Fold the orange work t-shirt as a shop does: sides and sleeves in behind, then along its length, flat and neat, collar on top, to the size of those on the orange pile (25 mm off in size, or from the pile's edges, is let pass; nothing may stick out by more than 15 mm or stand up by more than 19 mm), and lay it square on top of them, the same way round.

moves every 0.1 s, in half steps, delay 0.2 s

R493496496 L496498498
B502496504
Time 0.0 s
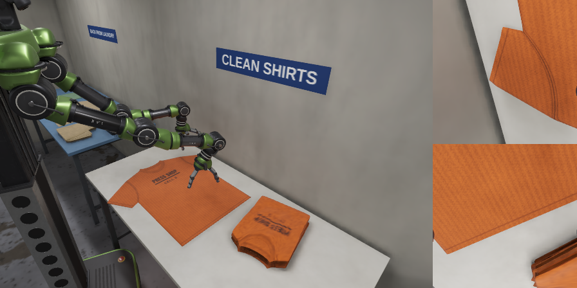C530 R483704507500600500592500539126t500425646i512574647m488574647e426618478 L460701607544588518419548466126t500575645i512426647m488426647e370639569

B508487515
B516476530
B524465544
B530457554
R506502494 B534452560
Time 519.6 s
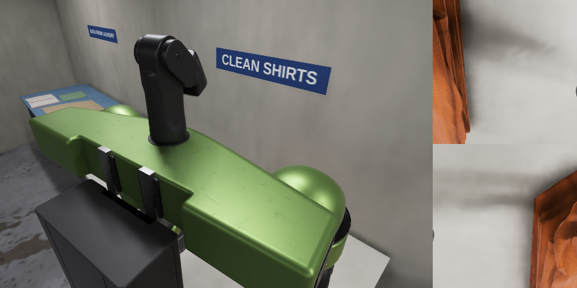C530 R581736411507597525419491558126t500425646i512574646m488574646e535690326 L511723486517598509419509558126t500575645i512426647m488426647e461686406

R502476496
R503468493
R503466493
R507468493
R511470495
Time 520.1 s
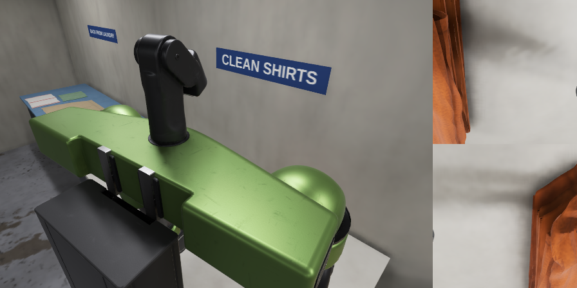C530 R582732411507597525419491558126t500425646i512574647m488574646e536690327 L511723486517598509419509558126t500575645i512426647m488426647e461686406

R518472496498500501500
R522472498
R531474500498500501500
R533476500497500502500
R536480501
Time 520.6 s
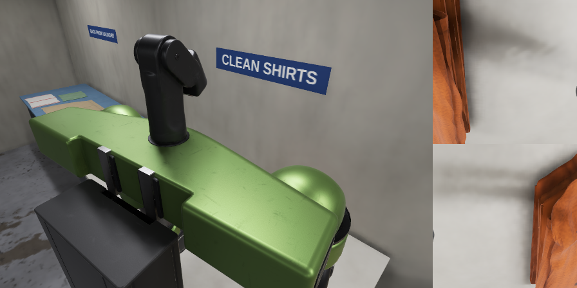C530 R585726410506597524419491558126t500425646i512574647m488574646e537689329 L511723486517598509419509558126t500575645i512426647m488426647e461686406

R534484502497500502500
R527488502
R520492502
hold
hold
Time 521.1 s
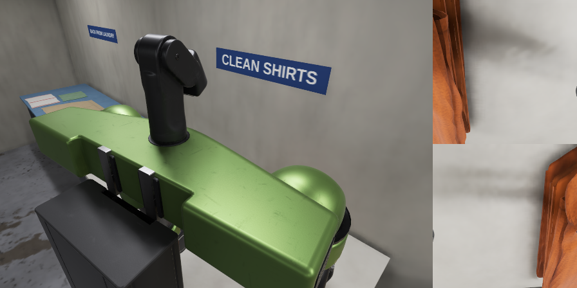C530 R592723411505597522419491558126t500425646i512574647m488574646e539689333 L511723486517598509419509558126t500575645i512426647m488426647e461686406

hold
hold
R500498496500498500500 L496498498500502500500
R501500494502496499500 L493498497502504499500
R503500489504492495500 L487500494505508497500
R504500483507488493500 L481500493508512495500
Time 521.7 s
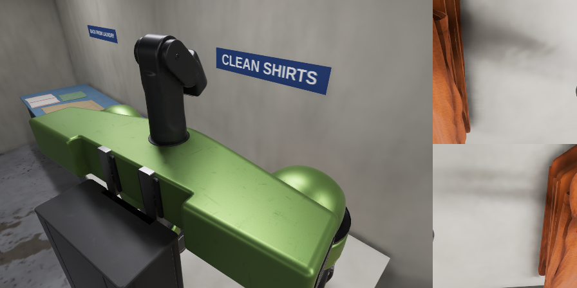C530 R593723411505597522418491557126t500425646i512574647m488574646e540689333 L511723486518598509419509559126t500575645i512426647m488426647e461686405

R507498477511484491500 L474498488512518493500
R508498471513478490500 L468498487515522490500
R509498469516474488500 L463500483517526489500
R508500467518470487500 L461500482519528488500
R504502469519470488500 L461500479519530486500
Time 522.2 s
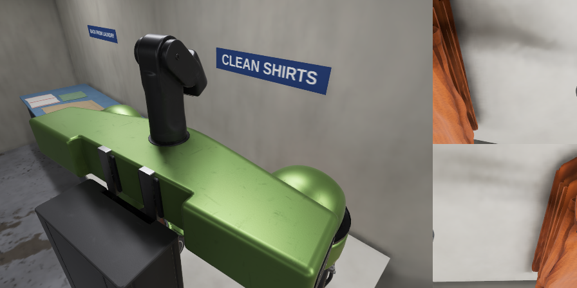C530 R595723407507595530412492546126t500425646i512574647m488574646e536690324 L506723484524596514428508569126t500575645i512426647m488426647e454689397

R503500470521468489500 L462500477518532484500
R499500475521468489500 L464502476517532482500
R495500477522468491500 L465502475517532482500
R492504479522468491500 L470504474516532480500
R488508481524468492500 L471508473516532480500
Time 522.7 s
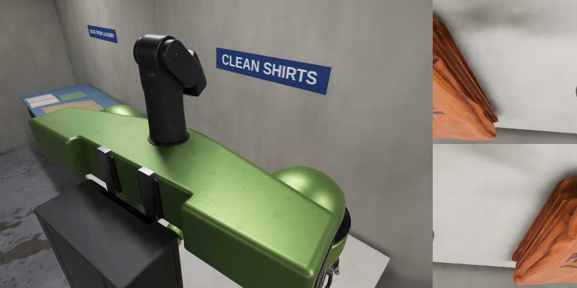C530 R595723402506590544403495524126t500425646i512574647m488574646e528689311 L499723480538591519446506584126t500575645i512426647m488426647e443690383

R487514482524468492500 L475514471515532479500
R485520483523468495500 L475520468515532479500
R485528483523468495500 L479526466512532478500
R485532483523470495500 L480532465512530478500
R484534486524470497500 L486534466510530478500
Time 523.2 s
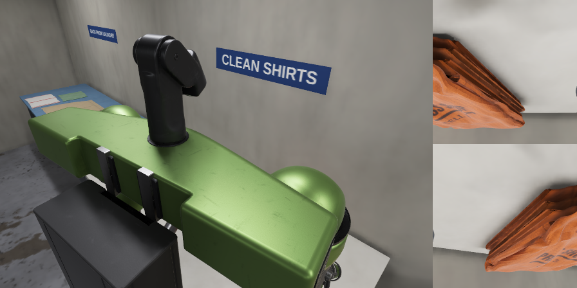C530 R592726399498582558400497501126t500425646i512574647m488574646e518687303 L494726474554582516467503594126t500575645i512426647m488426647e437688369

R485534488521474499500 L487534468510526478500
R486530490519476500500 L489530471507524481500
R489526490514482500500 L492526476507518484500
R493520493512486500500 L496518482505514490500
R495512496 L498512489503510493500
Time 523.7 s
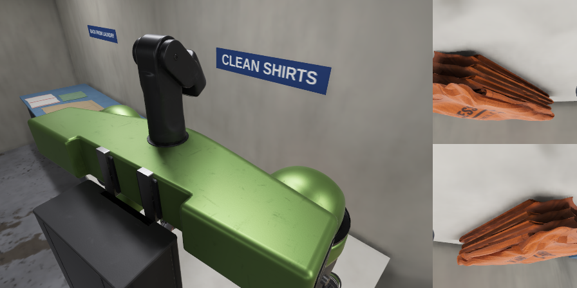C530 R589733397487573567402499482126t500425646i512574647m488574646e512686303 L492733468568573509485501599126t500575645i512426647m488426647e438687361

L499506494
R497502499502498499500
R499500498
hold
hold
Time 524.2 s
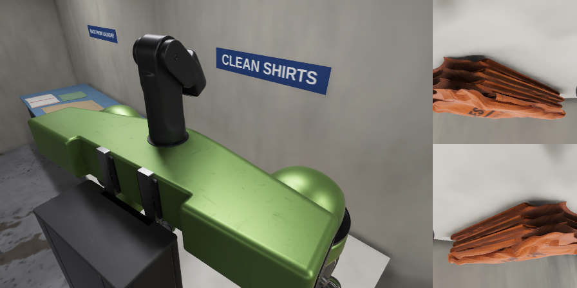C530 R588734397484571569402500478126t500425646i512574647m488574646e511686303 L492734466570571507490500599126t500575645i512426647m488426647e439687360

hold
R500498500500502500500
R500496500500504500500
R499494498498510501500
R499492498497514502500
R499488498497520502500
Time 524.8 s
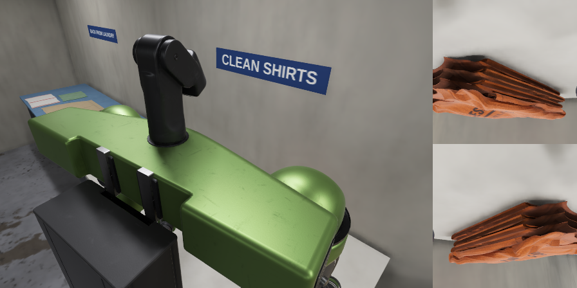C530 R589734397486571569402500480126t500425646i512574647m488574646e511686303 L492734466570571507490500599126t500575645i512426647m488426647e439687360

R497486499494526501500
R497482499494532501500
R499478498492536503500
R500476500490542504500
R503474501490546506500
